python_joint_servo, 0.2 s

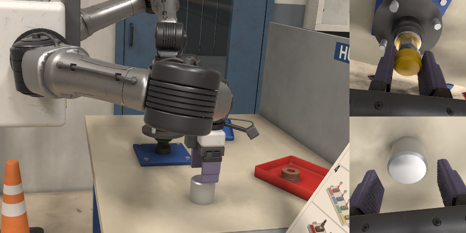R joints 96 60 -107 130 85 -78 70, 392 -254 76, 0 1 -100, 0 -100 -1, 73. L joints 114 21 -107 125 104 -71 109, 356 26 168, 0 0 -100, 17 -98 0, 33. Torso joints 293. Base. Camera 89 -1163 471, 23 93 -28, 97 -23 6
right.servo_j([1.680, 1.048, -1.874, 2.266, 1.479, -1.369, 1.222])
right.gripper.move(0.073)
left.servo_j([1.984, 0.362, -1.860, 2.186, 1.822, -1.243, 1.901])
left.gripper.move(0.033)
torso.move(0.293)
base.move(0.000, 0.000, 0.000)

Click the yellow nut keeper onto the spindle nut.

right.servo_j([1.631, 1.039, -1.892, 2.255, 1.422, -1.337, 1.231])
left.servo_j([1.961, 0.353, -1.883, 2.187, 1.779, -1.231, 1.907])
left.gripper.move(0.000)
